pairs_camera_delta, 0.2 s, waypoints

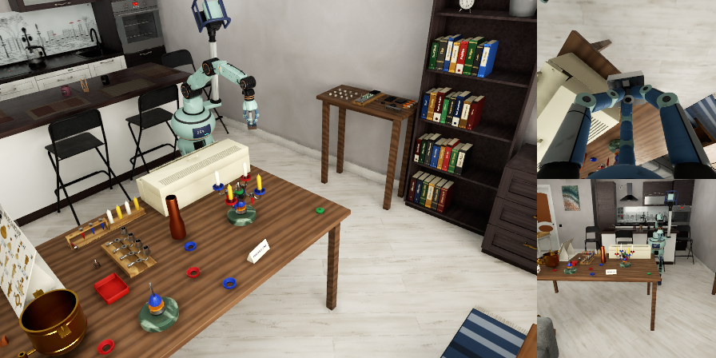R -107 -354 2459, 6 86 51, 87 21 -45, 10, tips 0 -11 146, 13 7 147, -11 7 146. Base. Camera 1230, -6 -85 -52

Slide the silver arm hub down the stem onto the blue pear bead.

position x=+1 y=+0 z=-1 rotation rx=+0.1 ry=-0.4 rz=-0.1 grip=-10 thumb thumb_x=+0 thumb_y=+10 thumb_z=-5 index index_x=-18 index_y=-10 index_z=-11 middle middle_x=+17 middle_y=-7 middle_z=-10 | base forward=+41 left=+17 turn_left=+4.7
